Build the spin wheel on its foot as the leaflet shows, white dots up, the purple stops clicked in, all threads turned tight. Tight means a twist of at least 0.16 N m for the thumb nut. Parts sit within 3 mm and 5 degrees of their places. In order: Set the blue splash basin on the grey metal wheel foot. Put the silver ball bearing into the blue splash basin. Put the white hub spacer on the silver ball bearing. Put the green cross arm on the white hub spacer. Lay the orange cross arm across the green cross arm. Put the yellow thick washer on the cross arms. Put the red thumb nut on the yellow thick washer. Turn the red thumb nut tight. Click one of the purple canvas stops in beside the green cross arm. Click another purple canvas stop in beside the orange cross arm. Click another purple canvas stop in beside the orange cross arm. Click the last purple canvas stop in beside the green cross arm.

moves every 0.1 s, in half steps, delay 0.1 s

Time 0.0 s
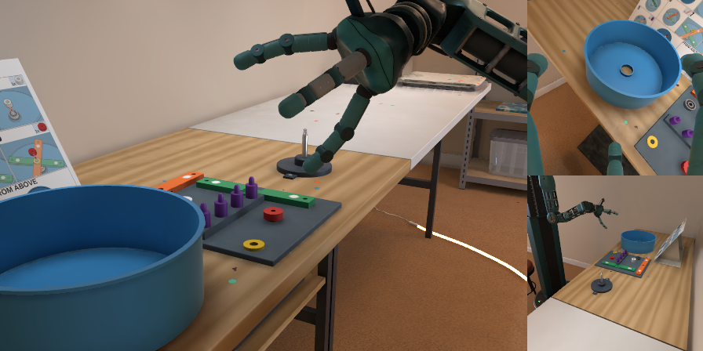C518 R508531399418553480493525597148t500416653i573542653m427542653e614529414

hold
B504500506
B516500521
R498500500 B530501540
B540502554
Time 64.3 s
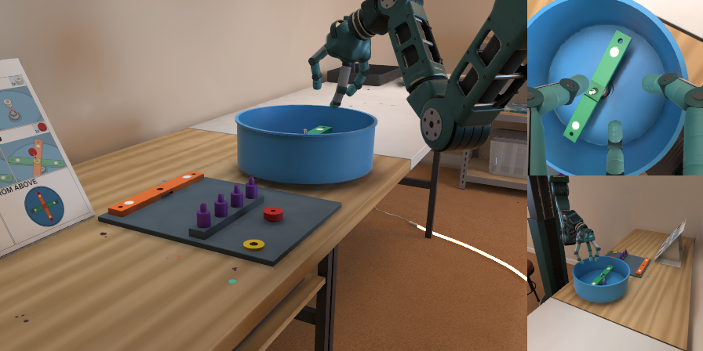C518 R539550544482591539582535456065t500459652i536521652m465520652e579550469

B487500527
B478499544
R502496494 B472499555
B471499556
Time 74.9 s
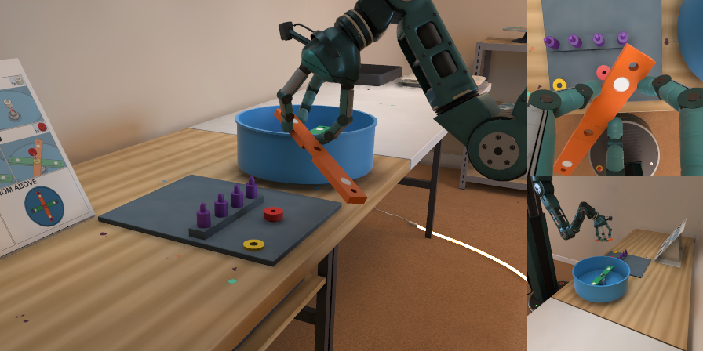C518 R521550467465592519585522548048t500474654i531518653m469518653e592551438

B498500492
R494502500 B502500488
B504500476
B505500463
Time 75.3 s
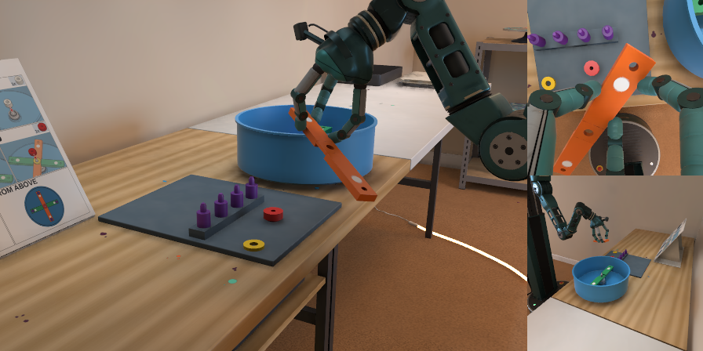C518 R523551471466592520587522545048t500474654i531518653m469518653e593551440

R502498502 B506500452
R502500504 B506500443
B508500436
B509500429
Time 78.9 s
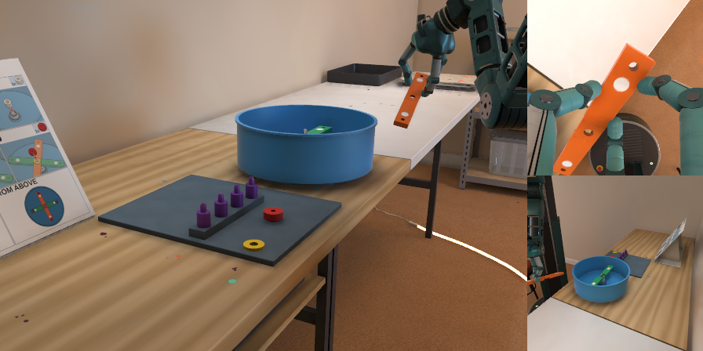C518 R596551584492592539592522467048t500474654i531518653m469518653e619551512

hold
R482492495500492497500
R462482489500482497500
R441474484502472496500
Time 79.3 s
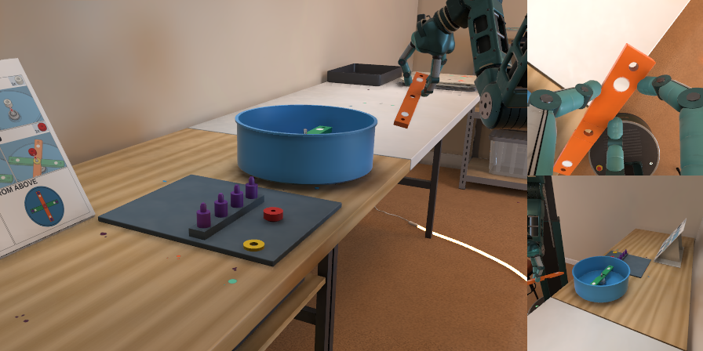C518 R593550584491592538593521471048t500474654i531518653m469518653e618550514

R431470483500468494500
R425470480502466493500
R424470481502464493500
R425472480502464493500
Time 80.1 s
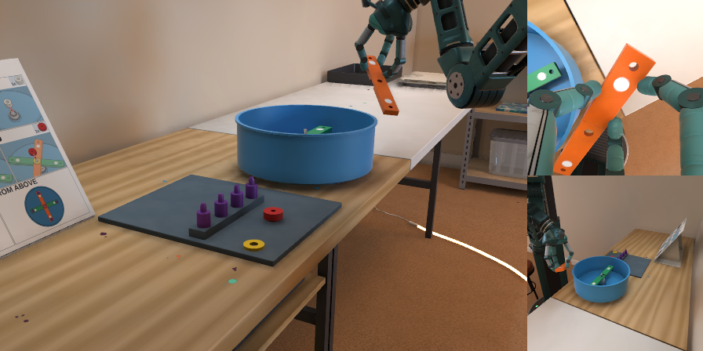C518 R563539576482592535598512519048t500474654i531518653m469518653e602540522

R423492480502464493500
R423498480499466493500
R421504481497466491500
R421510481497466489500
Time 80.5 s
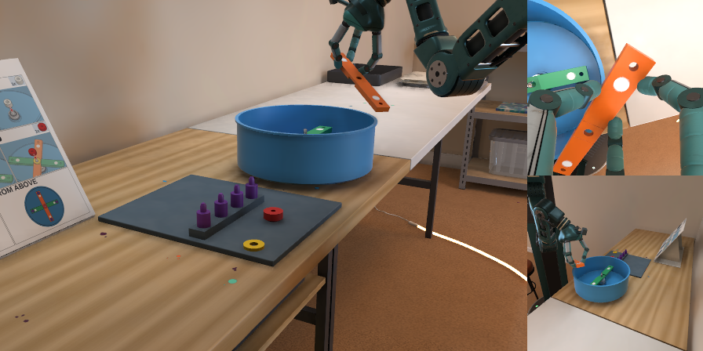C518 R546538572479593530590506543048t500474654i531518653m469518653e592534524

R423518483496466487500
R423526483495468486500
R423530483490468484500
R427534481489470483500
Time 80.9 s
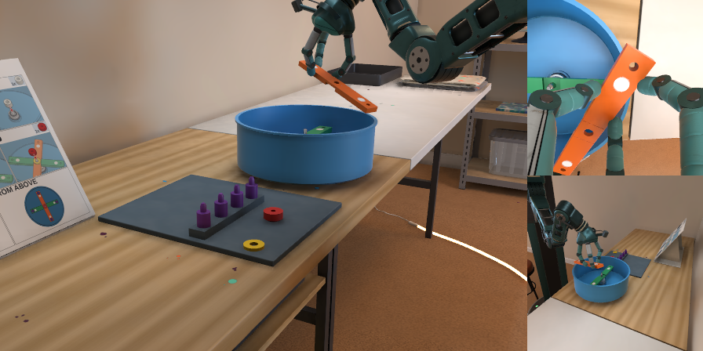C518 R529542568483596522577499564048t500474654i531518653m469518653e581527524

R432536484488472481500
R438536484489474483500
R444534487489476486500
R451532489489480488500
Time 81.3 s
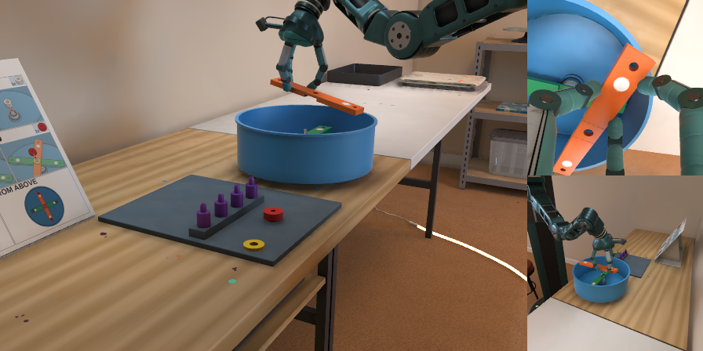C518 R515550564492599511562496578048t500474654i531518653m469518653e570513525

R463526491492484491500
R475520494494488494500
R485514495496494496500
R494506497497498497500
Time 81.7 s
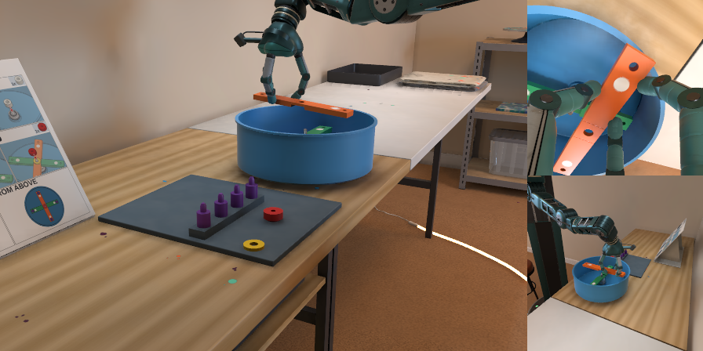C518 R508555562498600505553497585048t500474654i531518653m469518653e564495527

hold
hold
hold
hold
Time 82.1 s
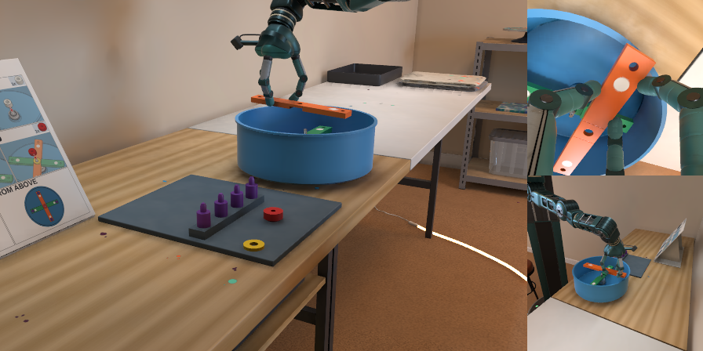C518 R508556562499600504553497585048t500474654i531518653m469518653e563492527

R503504483497496500500
R506506466493494498500
R512514455492492497500
R512516455494492497500
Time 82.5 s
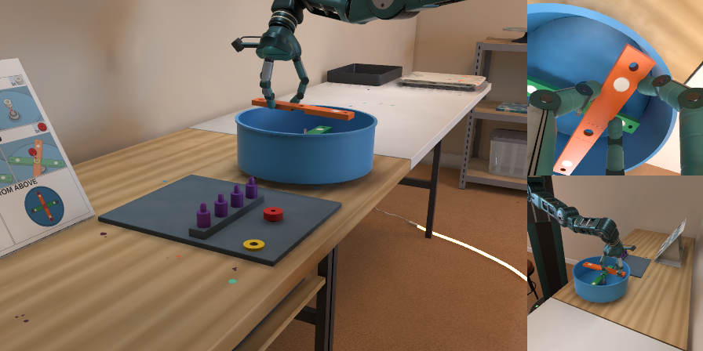C518 R509557557499600501549500587048t500474654i531518653m469518653e564503524

R511526465494494497500
R505532482
R502526493
hold
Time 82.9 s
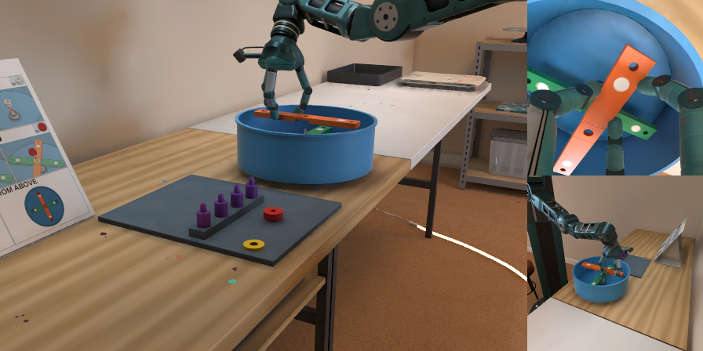C518 R510563552500600498547501588048t500474654i531518653m469518653e565511522

hold
hold
hold
R501506501
R501512501
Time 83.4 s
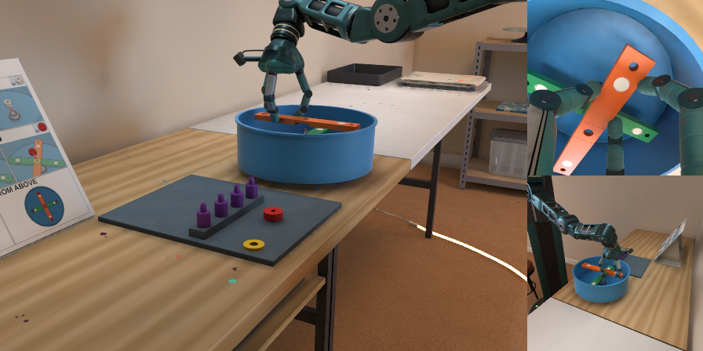C518 R510564552500600498547501588048t500474654i531518653m469518653e565511522

R501516501
R500518500500498500500
R500518500
R500518500
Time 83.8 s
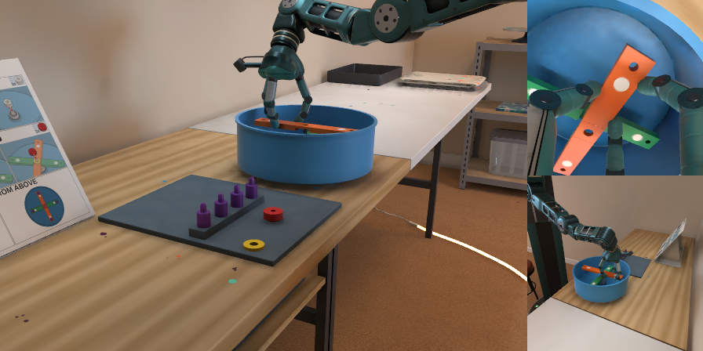C518 R510568552500600498546502589048t500474654i531518653m469518653e565511522

R500520500
R500518500
R501510499
hold
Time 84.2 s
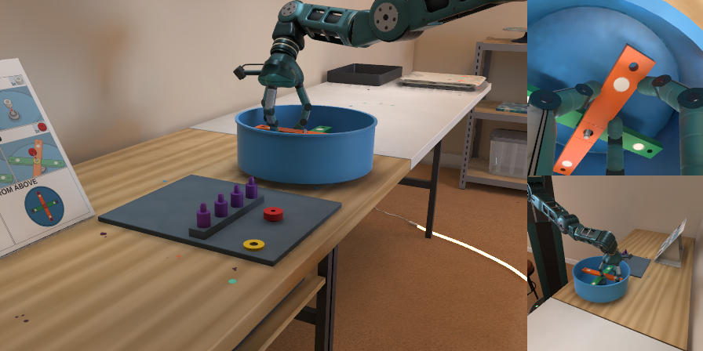C518 R510571552500600498546502589048t500474654i531518653m469518653e565510522

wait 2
R500500500
hold
R500502500
R500504500500502500500
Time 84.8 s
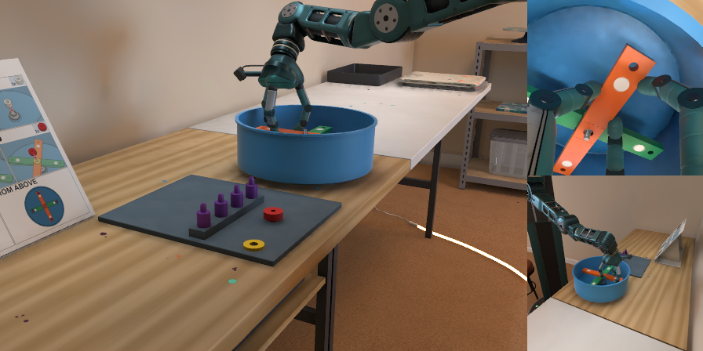C518 R510572552500600498546502589048t500474654i531518653m469518653e565511522

R500510500
R500514500
hold
hold
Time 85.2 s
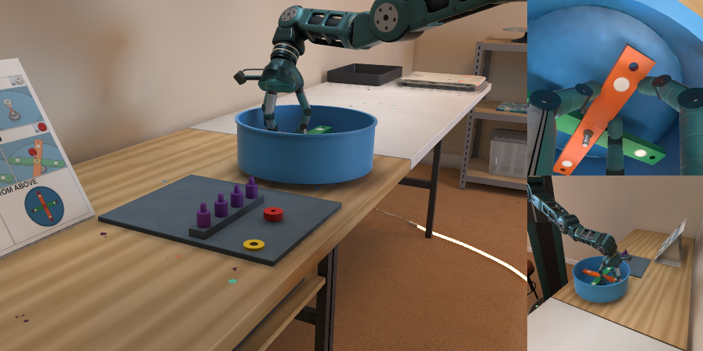C518 R510574552500600498547502588048t500474654i531518653m469518653e565510522

hold
Rt500501499i499500500m501500500
Rt500499500
Ri501501500m499501500
Rt500499500i502501500m498501500
Ri503502500m497502500
Rt500498500i503502500m497502500
Rt500489499i507504500m492504500
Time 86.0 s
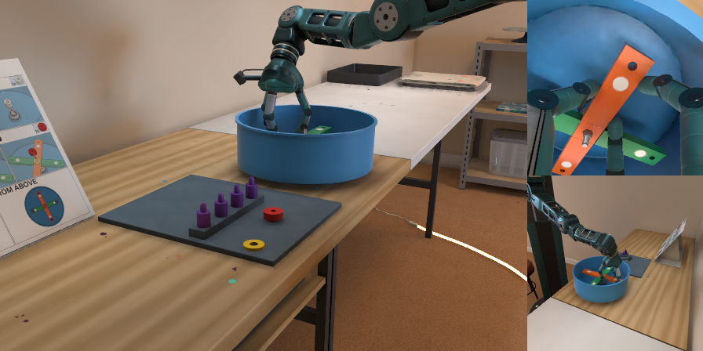C518 R510574552500600498547502588054t500471654i533519653m467519653e565510522

Rt500487498i507504499m493504499
Rt500491498i504502499m496503499
Rt500497499i500500499
Ri498499500
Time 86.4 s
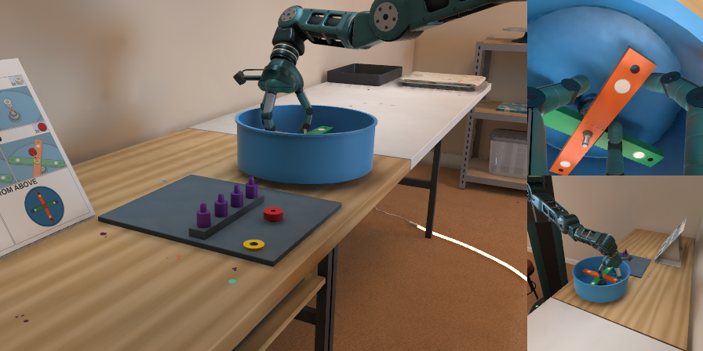C518 R510574552500600498547502588070t500459652i538522652m461522652e565510522

Ri498499500
R500486500i498499500
R500460500503500503500i498499500
R500446500508500509500m501499500
R504448499514500517500m502499500
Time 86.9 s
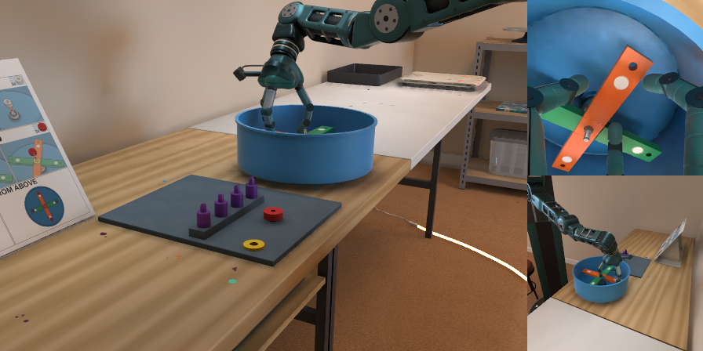C518 R510568552498600500547501588069t500459652i536521652m461522652e567515521

R506456497517500520500m503498500
R504466499515500519500m503498500
R501476499512500513500
hold
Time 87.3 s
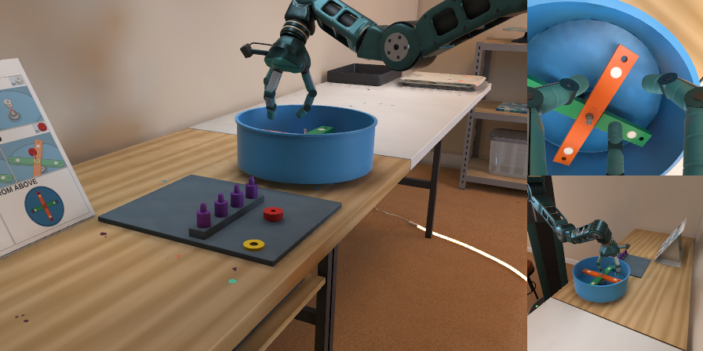C518 R510560552485598511547498588066t500459652i536521652m464521652e571526517

R500498500501500501500
R500500500
hold
hold
Rt500492502i507504502m493504502
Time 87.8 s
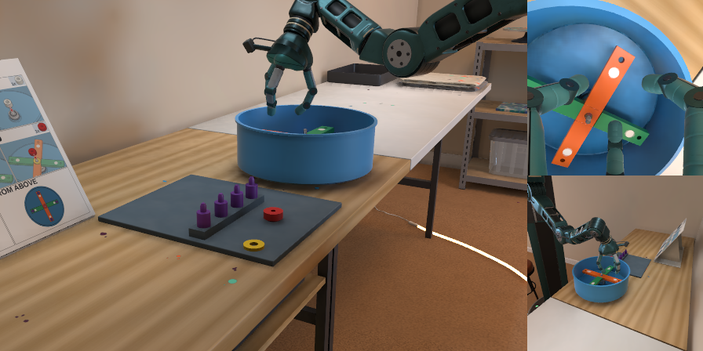C518 R510559552483598512547497588066t500459652i536521652m465520652e572526517

Rt500481504i520511504m480512504
Rt500466502i529517502m469518502
Rt500465498i530517498m470517498
Rt500478497m480511496
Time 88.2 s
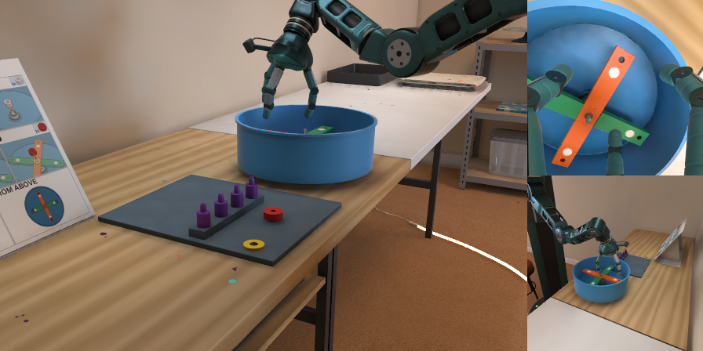C518 R510559552483598512547497588130t500427655i563536655m436537656e572526517

Rt500488497i510506497
hold
Rt500497499
hold
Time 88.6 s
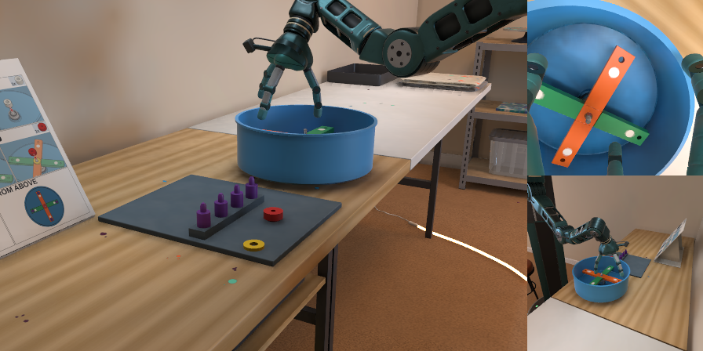C518 R510559552483598512547497588148t500415653i572542653m427542653e572526517

R496498493t500508500i497498500m503498500
R487490471501498504500t500514500i492495500m508495500
R476480449501496510500i490494500m510494500
R465474423502494514500t500509500i491495500m510494500
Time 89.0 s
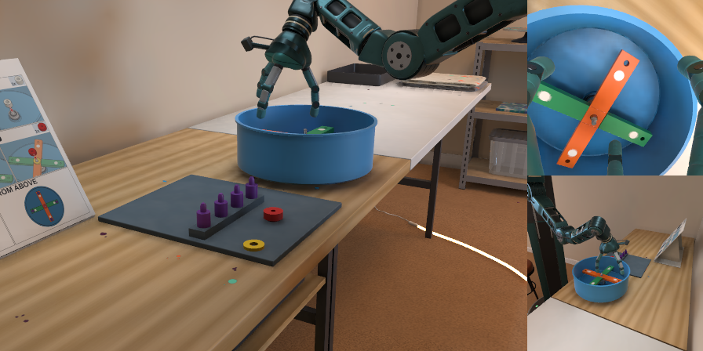C518 R507557546480597513546498589132t500427653i565537653m435538653e571528514

R458468410504492516500t500505500i491495500m509495500
R457468403502492517500t500505500i491495500m510494500
R458470401501492516500t500505500i491495500m510494500
R463474400501492513500t500506500i491495500m510494500
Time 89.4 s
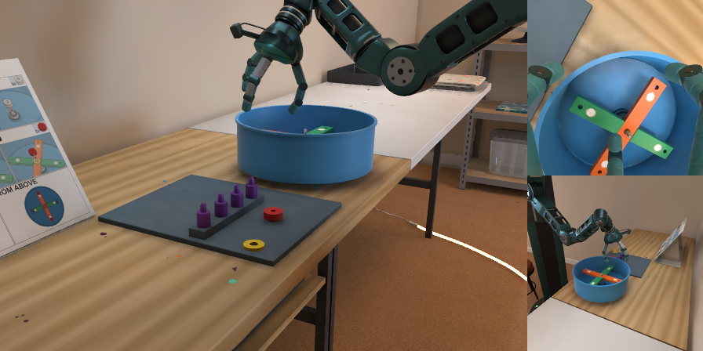C518 R498550526468594514541501591111t500434653i554531653m447531653e568534504

R466476400500492511500t500507500i491495500m510494500
R468480397498492510500t500508500i491495500m510494500
R473484396497492508500t500508500i490494500m510494499
R478490393496492507500t500508500i490494497m510494494
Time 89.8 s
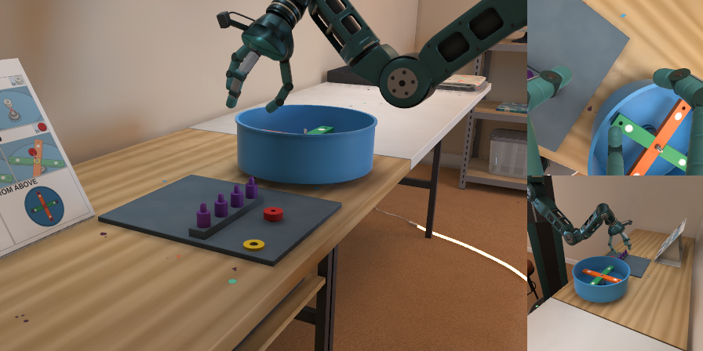C518 R491546505461591512536504593087t500443653i544525653m458524653e565537493

R486498392494492503500t500508500i490494492m510494489
R494508392494492497500t500508499i490494487m511494485
R500520392495492491500t500511495i490494487m508495489
R505530395495492486500t500512491i496498493m503498494
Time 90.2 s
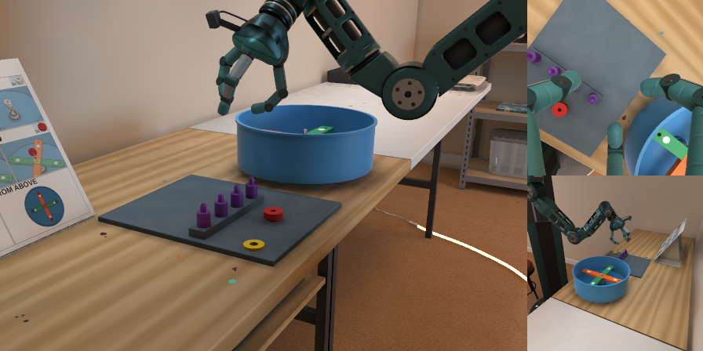C518 R489547482462592506531507595059t500454651i530517641m472516638e564540482

R509538397495492483500t500511489i497498496m502499499
R514544401498492480500t500511490i500500499m501499500
R516550404498492477500t500507499i496498497m505497498
R519552407498492474500t500498501i499499499m500500499
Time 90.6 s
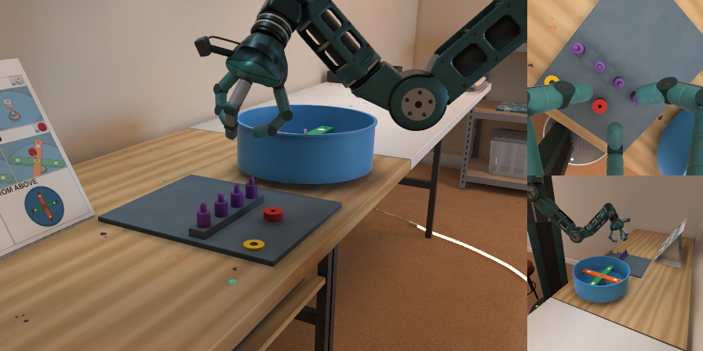C518 R492557460475597502526504596045t500468640i527516637m475515636e564541471

R521556409498494474500t500500497m499500500
R520556411498494474500t500502495
R520554417498494474500t500502498i497498499m503498499
R516540435498494480500t500498501i500500501m499500500
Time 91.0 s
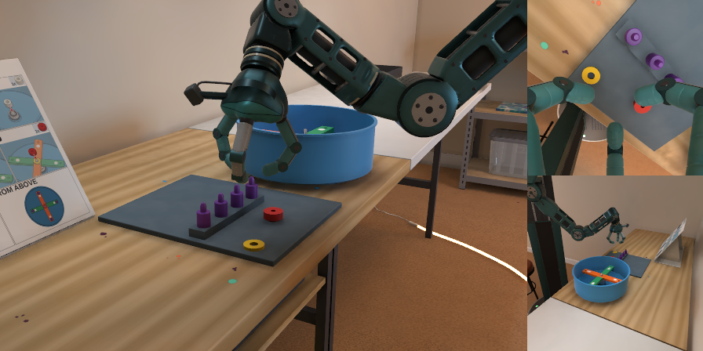C518 R497569442494600501522501597044t500469638i526515636m475515636e563541462

R511528456499496487500t500500499i499499500m501500500
R506514480t500502498i502501501m498501501
hold
hold
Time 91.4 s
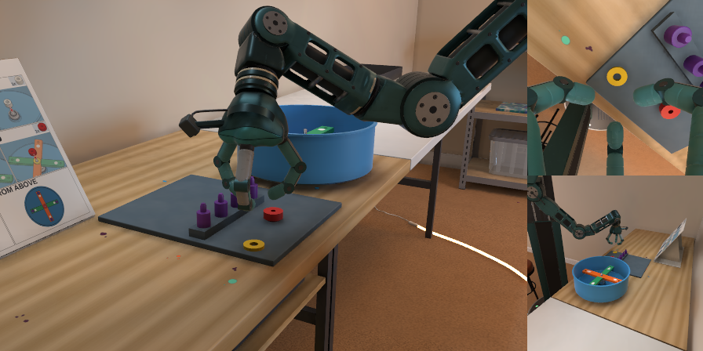C518 R499572436500600500521500598044t500469637i526515637m474515636e563540460

R500498500
hold
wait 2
R499498499
hold
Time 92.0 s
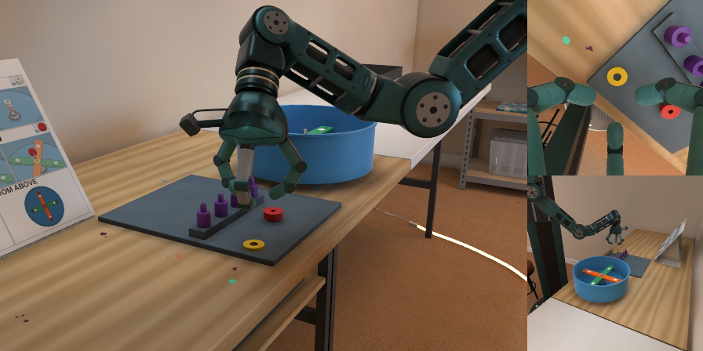C518 R499572436500600500521500598044t500470637i526515637m474515636e563540460

hold
hold
R501526504
R503552506
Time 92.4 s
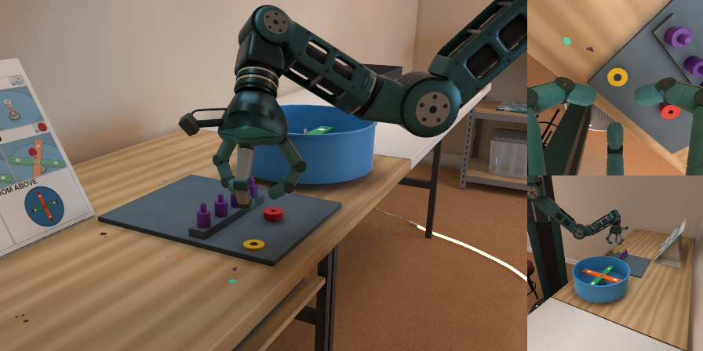C518 R498574436500600500521500598044t500470637i526515637m474515636e563541460

R503572506
R500572503
R501560501
R501540501
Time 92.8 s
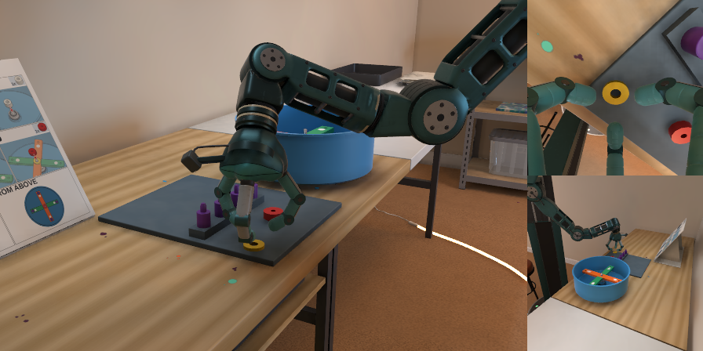C518 R499588437500600500521500598044t500470637i526515637m474515636e567544460

R500520500
hold
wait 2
Rt500506500i495497500m504498500
hold
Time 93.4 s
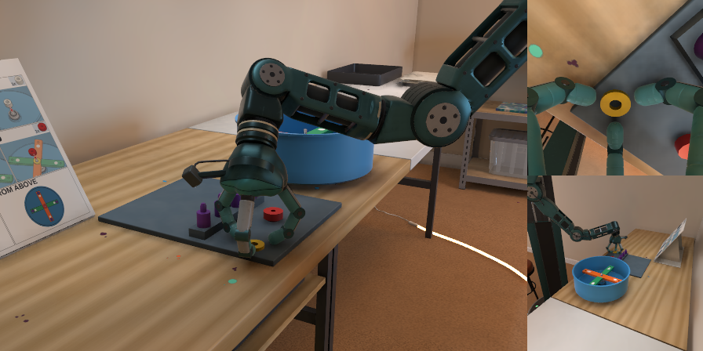C518 R499591437500600500521500598044t500470637i526515637m474515636e567544460

Rm504498500
Rt500503500i495497500m504498500
Rt500503500i495497500m504498500
Ri495497500m504498500
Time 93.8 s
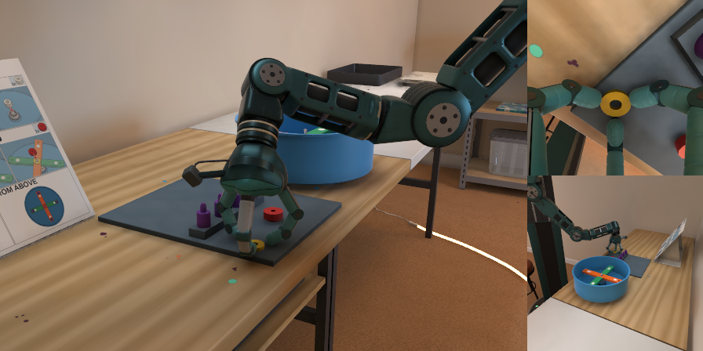C518 R499591437500600500521500598031t500476637i520512637m479512636e567544460

Rt500503500i495497500m504498500
Rt500504500i495497500m504498500
Rt500499499i499499499m501499499
R500502500t500501497i496498496m504498497
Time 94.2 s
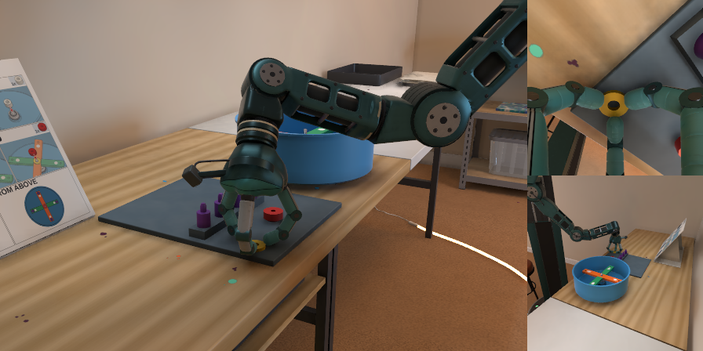C518 R499590437500600500521500598025t500479638i517510638m481511637e567544460

R500504500t500502497i495497495m505497496
R500504500
R500506500
Ri496497498m504497498
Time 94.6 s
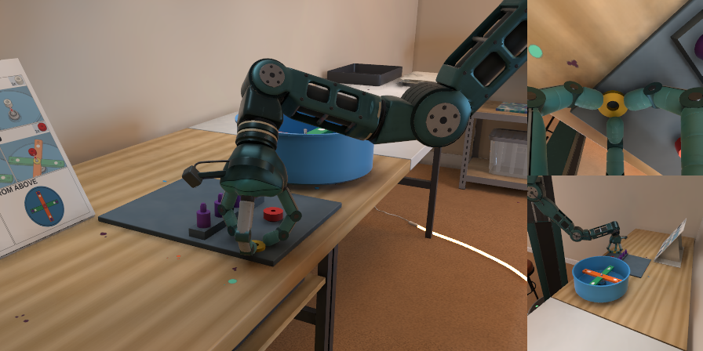C518 R499591437500600500521500598026t500478636i517510636m482511636e567544460

R501508501t500503499
hold
R501506501
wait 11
R501492501i496497497m504497497
R503476509500502500500
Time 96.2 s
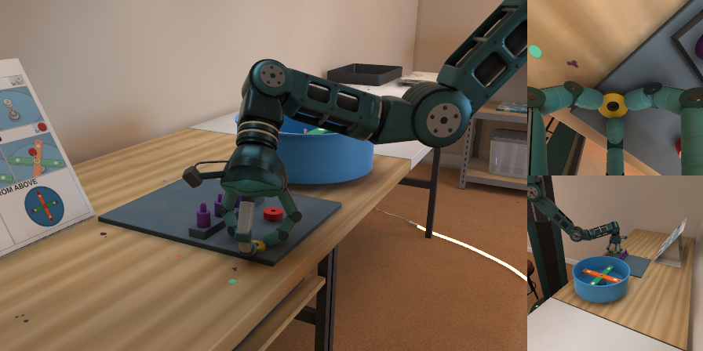C518 R499591437500600500521500598026t500478636i517510637m482511636e567545460

R506462527500512508500
R513458548500522517500
R518456563500530520500
R520454570498532521500
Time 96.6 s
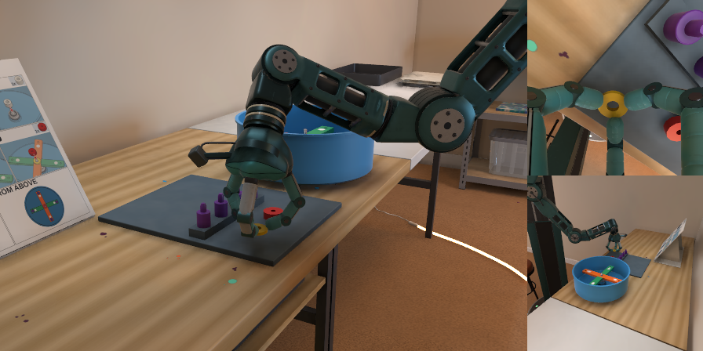C518 R500583444492600500531503595026t500478636i517510636m482511636e574550464

R518456571497532520500i496496497m504496497
R518458571497532520500
R518460571497532520500
R520460573495532518500i496496497m504496497
